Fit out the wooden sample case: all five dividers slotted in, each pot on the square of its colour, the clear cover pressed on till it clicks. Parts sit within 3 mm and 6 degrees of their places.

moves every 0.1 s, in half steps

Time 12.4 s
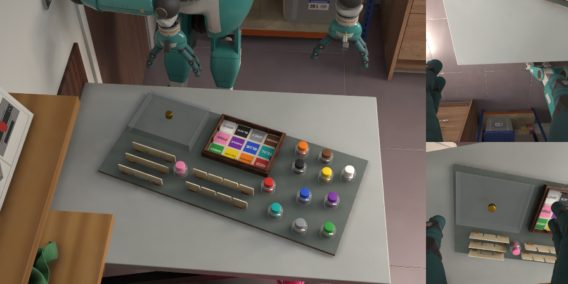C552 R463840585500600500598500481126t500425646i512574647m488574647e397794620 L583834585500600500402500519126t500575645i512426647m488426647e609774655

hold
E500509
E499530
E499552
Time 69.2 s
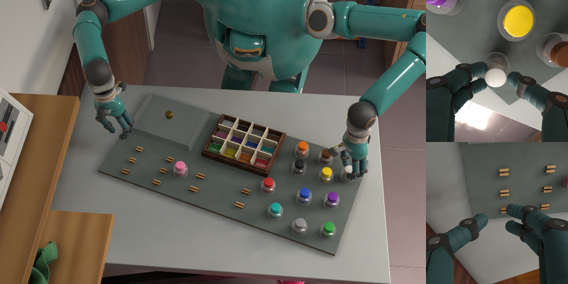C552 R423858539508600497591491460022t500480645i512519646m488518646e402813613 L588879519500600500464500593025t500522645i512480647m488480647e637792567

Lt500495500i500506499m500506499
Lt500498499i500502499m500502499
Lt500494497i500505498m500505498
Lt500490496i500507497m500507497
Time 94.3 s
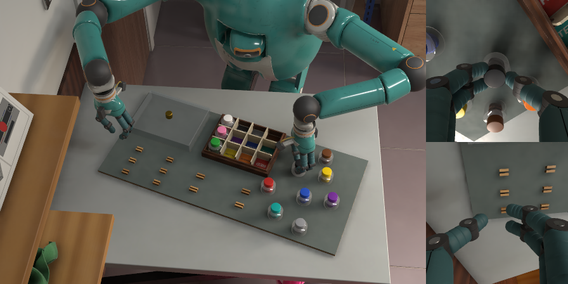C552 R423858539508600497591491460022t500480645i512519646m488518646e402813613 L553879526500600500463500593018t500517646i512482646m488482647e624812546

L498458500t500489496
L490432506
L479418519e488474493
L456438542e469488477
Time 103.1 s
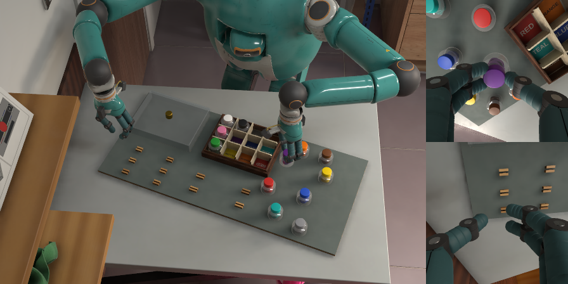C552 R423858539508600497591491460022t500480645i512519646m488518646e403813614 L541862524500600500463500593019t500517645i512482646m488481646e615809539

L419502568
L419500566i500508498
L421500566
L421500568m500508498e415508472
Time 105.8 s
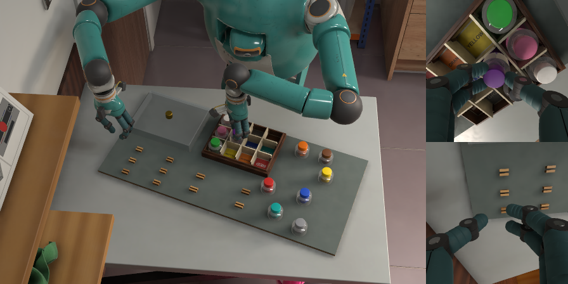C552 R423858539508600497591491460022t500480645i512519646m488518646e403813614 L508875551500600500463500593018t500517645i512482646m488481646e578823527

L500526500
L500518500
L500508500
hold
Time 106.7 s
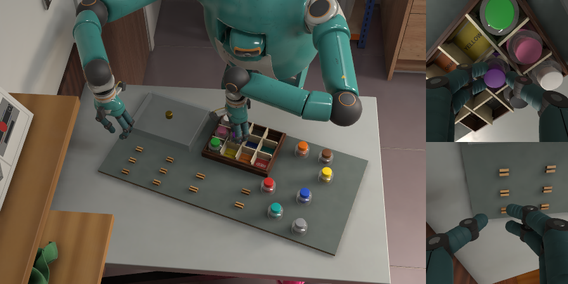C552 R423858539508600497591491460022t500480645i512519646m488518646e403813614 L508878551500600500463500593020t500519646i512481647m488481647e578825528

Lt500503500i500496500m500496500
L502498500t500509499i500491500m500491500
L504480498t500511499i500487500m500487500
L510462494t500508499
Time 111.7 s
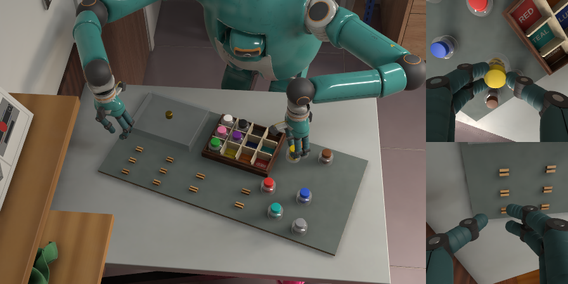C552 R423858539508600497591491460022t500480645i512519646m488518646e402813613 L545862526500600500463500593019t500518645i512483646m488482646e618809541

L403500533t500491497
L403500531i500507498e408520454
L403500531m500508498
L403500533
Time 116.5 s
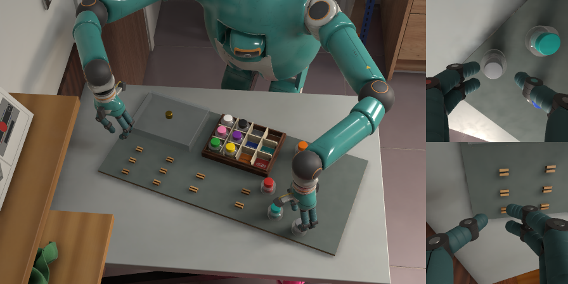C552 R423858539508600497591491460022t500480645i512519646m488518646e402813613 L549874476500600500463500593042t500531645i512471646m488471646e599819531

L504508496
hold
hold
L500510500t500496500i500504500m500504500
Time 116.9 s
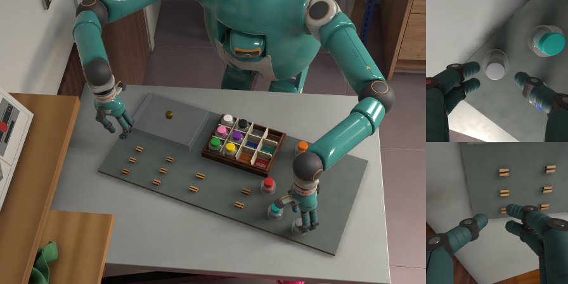C552 R423858539508600497591491460022t500480645i512519646m488518646e402813613 L549874476500600500463500593042t500531645i512471646m488471646e599819531

L500520500t500495500
L500524500t500495500i500505500m500504500
L500520498t500495500i500504500m500504500
L500512500t500495500i500504500m500504500
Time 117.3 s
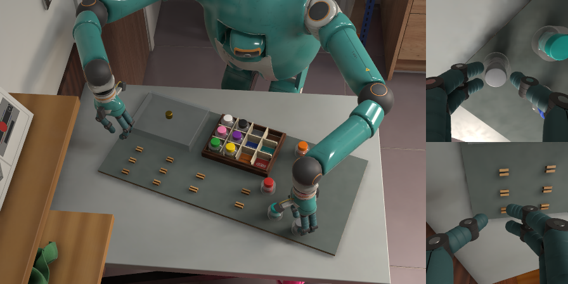C552 R423858539508600497591491460022t500480645i512519646m488518646e402813613 L549879476500600500463500593031t500524645i512477646m488476646e599821531

L500504500t500495500i500504500m500504500
Lt500495500i500504500m500504500
Lt500495500i500504500m500504500
Lt500495500i500504500m500504500
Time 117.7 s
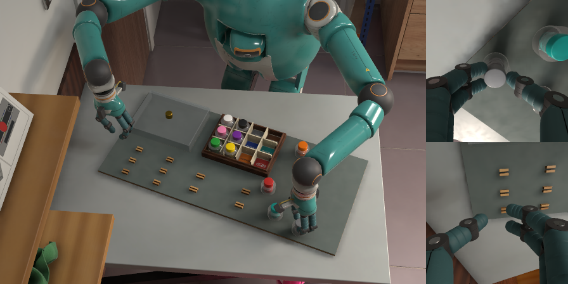C552 R423858539508600497591491460022t500480645i512519646m488518646e402813613 L549879476500600500463500593021t500519646i512481646m488480646e599821531

Lt500501500i500505500m500504500
Lt500498499i500501500m500501500
L500498500t500493497i500504498m500503498
L500482500t500488496i500506498m500505498
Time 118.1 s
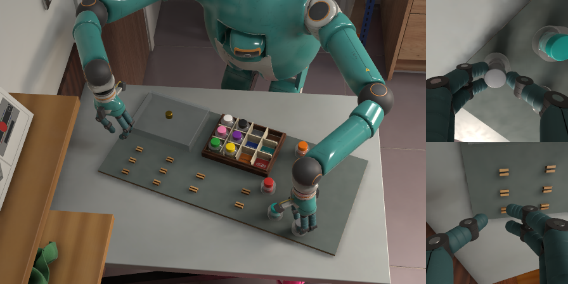C552 R423858539508600497591491460022t500480645i512519646m488518646e402813613 L549879476500600500463500593020t500518645i512482646m488481646e599821531

L500460502t500488496i500507497m500507498
L496434508i500508497
L493420522m500508498
L482436551
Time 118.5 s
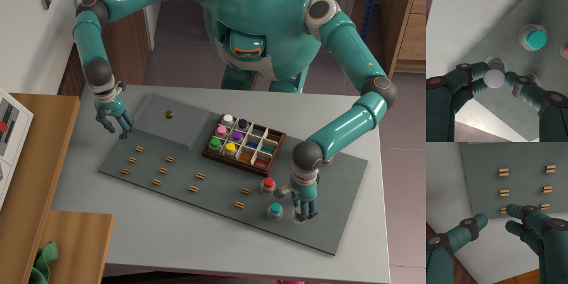C552 R423858539508600497591491460022t500480645i512519646m488518646e402813613 L548866478500600500463500593018t500517645i512482646m488481646e600816532

L474466579
L470486596
L471496599
L469500602e523490511
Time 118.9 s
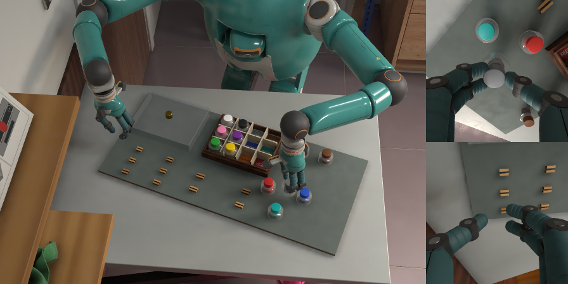C552 R423858539508600497591491460022t500480645i512519646m488518646e402813613 L542862500500600499464501593018t500517645i512482646m488481646e606813534

L469500600e514490507
L469500600e506492504
L469500600
L469500600
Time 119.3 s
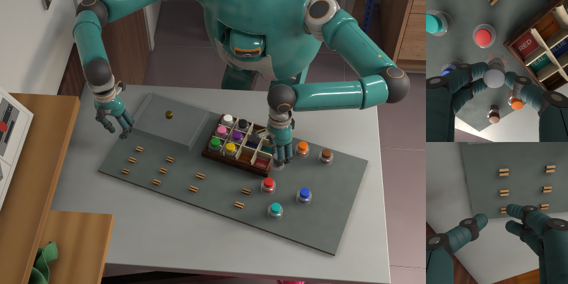C552 R423858539508600497591491460022t500480645i512519646m488518646e402813613 L535862522500600499463501593018t500517645i512482646m488481646e608811535

L469500600502500502500
L469498600
L469498600
L469500600
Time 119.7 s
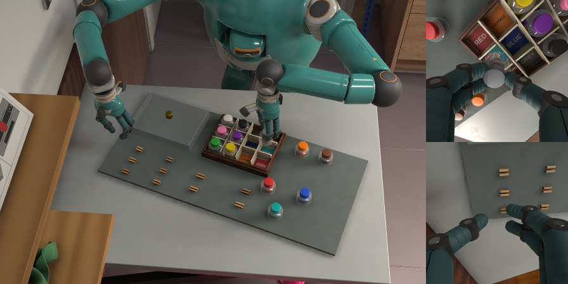C552 R423858539508600497591491460022t500480645i512519646m488518646e402813613 L528862544500600499464501593018t500517645i512482646m488481646e603812533

L470504594
L477514571
L486524545
L493520520
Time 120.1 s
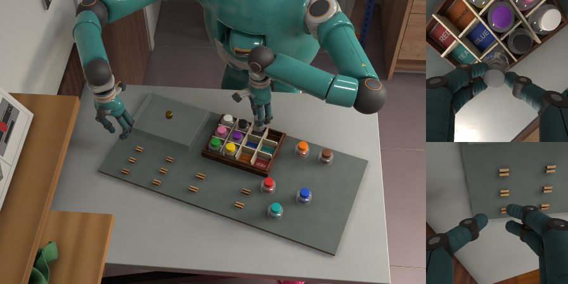C552 R423858539508600497591491460022t500480645i512519646m488518646e402813613 L524865557500600500463501593018t500517645i512482646m488481646e593815530

hold
hold
hold
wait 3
L502500498
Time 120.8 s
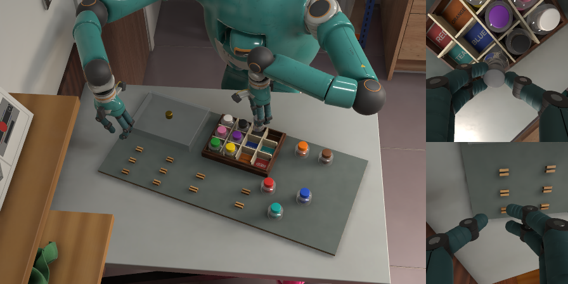C552 R423858539508600497591491460022t500480645i512519646m488518646e402813613 L524866558500600500463500593018t500517645i512482646m488481646e592816529

hold
L500500500
hold
L500502500
L500514502e502500500
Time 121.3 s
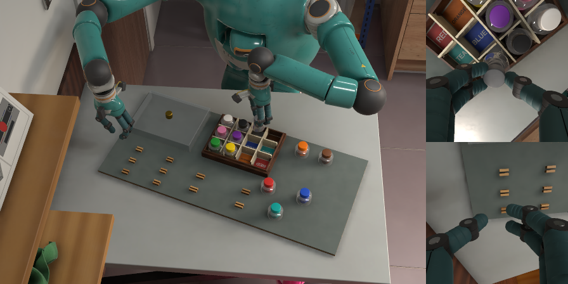C552 R423858539508600497591491460022t500480645i512519646m488518646e402813613 L524866557500600500463500593018t500517645i512482646m488481646e593816529

L500526504
L500528504
L500528502
L500528500
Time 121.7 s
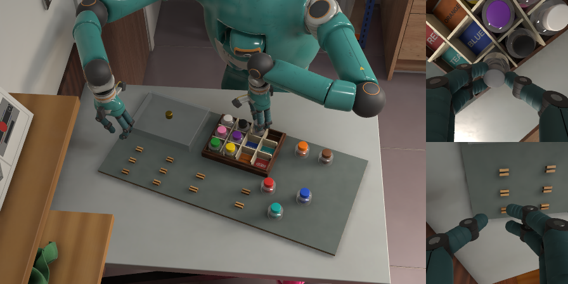C552 R423858539508600497591491460022t500480645i512519646m488518646e402813613 L524873558500600500463500593018t500517645i512482646m488481646e593818529

L500528500
L500526500
L500524500
L500516500t500491497m500509497
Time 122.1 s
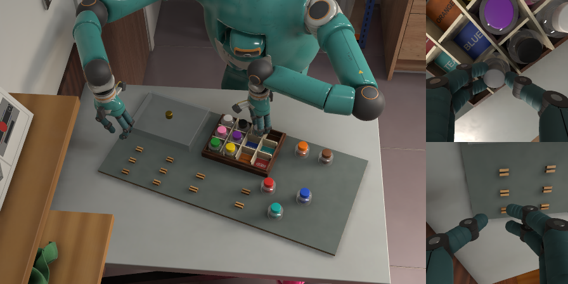C552 R423858539508600497591491460022t500480645i512519646m488518646e402813613 L524878558500600500463500593018t500517645i512482646m488481646e593822530

hold
hold
L500500500t500493497i500506498m500506498
Lt500498499i500502499m500502499
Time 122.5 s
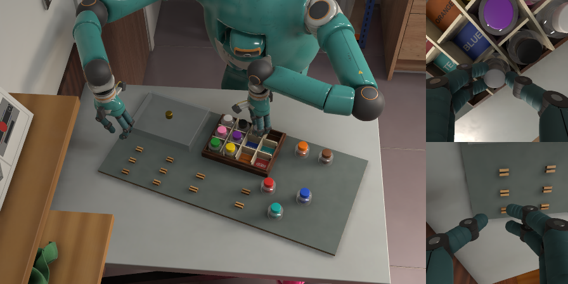C552 R423858539508600497591491460022t500480645i512519646m488518646e402813613 L524878558500600500463500593019t500518645i512482646m488482646e593822530

Lt500501500i500499500m500499500
Lt500502500i500498500m500498500
Lt500503500i500496500m500496500
L502496500t500504500i500495500m500495500
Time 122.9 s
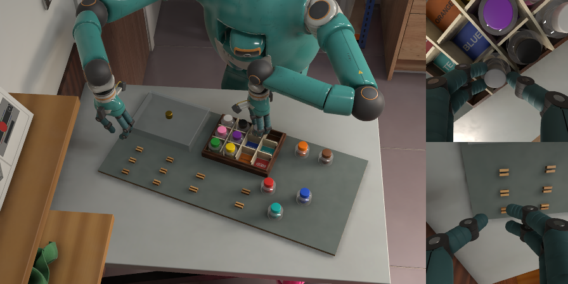C552 R423858539508600497591491460022t500480645i512519646m488518646e402813613 L524878558500600500463500593024t500521645i512480646m488480646e593822530

L502480498t500510500i500488501m500488501
L504466494i500491501m500488501
L515460469i500495500m500494500
L529464443i500499500m500499500
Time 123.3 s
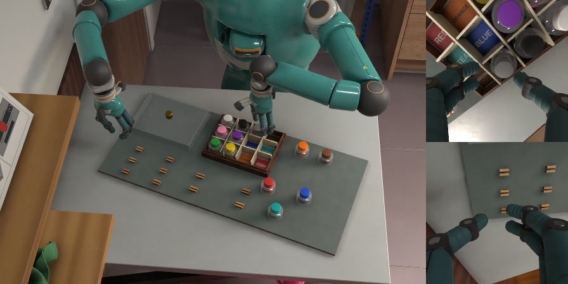C552 R423858539508600497591491460022t500480645i512519646m488518646e402813613 L526871554500600500463500593042t500530645i512471646m488469646e596818530

L540478424m500502500
L546492416
L546500412
L546500412
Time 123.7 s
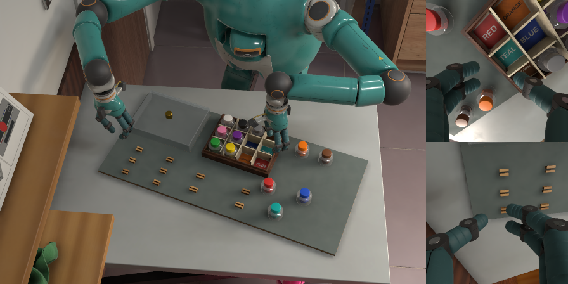C552 R423858539508600497591491460022t500480645i512519646m488518646e402813614 L536869535500600500463499593042t500530645i512471647m488471646e609814536

L546500412e539484522
L546502414e529484519
L546502414
L546502414
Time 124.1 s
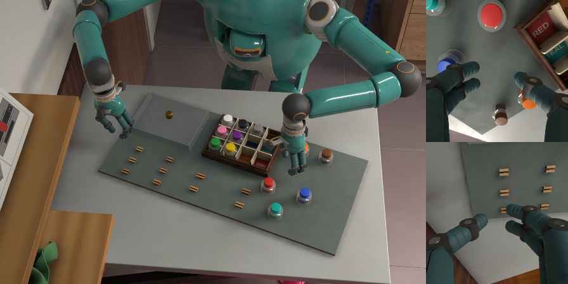C552 R423858539508600497591491460022t500480645i512519646m488518646e402813614 L546869516500600501463499593042t500530645i512471647m488471646e616811540

L546506416
L542510420
L531522440
L518530465500500498500
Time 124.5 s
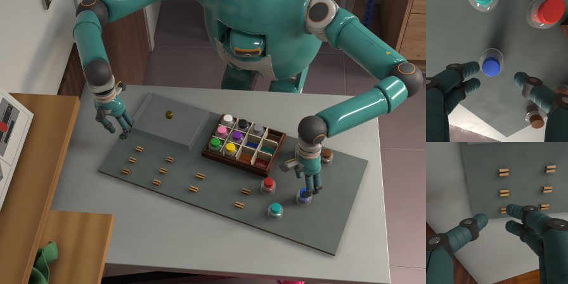C552 R423858539508600497591491460022t500480645i512519646m488518646e402813614 L554872501499600501463499593042t500530645i512471647m488471646e617812541

L507522486
hold
hold
hold
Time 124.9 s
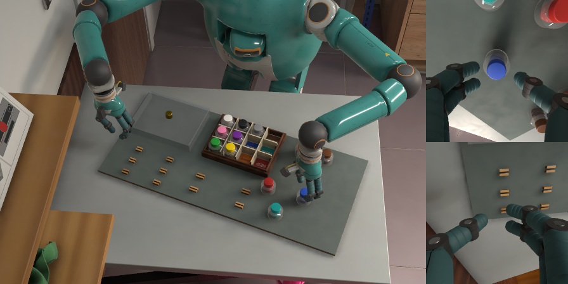C552 R423858539508600497591491460022t500480645i512519646m488518646e402813614 L555874500500600501463499593042t500530645i512471647m488471646e617813540

hold
hold
L500510500t500495500i500505500m500505500
L500520500
L500526502t500495500i500505500
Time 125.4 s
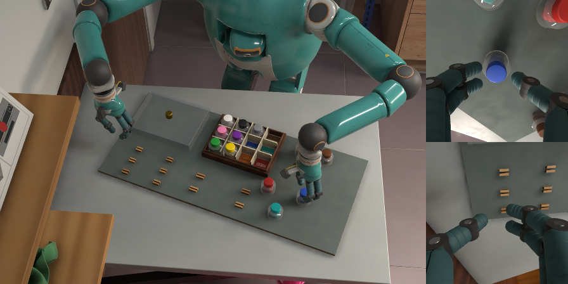C552 R423858539508600497591491460022t500480645i512519646m488518646e402813614 L555877500500600501463499593034t500526645i512475647m488475646e617814540

L500522502t500495500i500505500m500505500
L500514502t500495500i500505500m500505500
Lt500495500i500505500
Lt500495500i500505500m500505500
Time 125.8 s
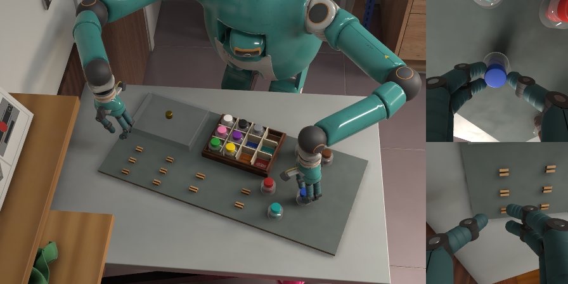C552 R423858539508600497591491460022t500480645i512519646m488518646e402813614 L555880501500600501463500593024t500521645i512479647m488479646e617815540

Lt500495500i500505500m500505500
Lt500501500i500501500
Lt500498499i500502499m500501499
Lt500493497i500505498m500504498
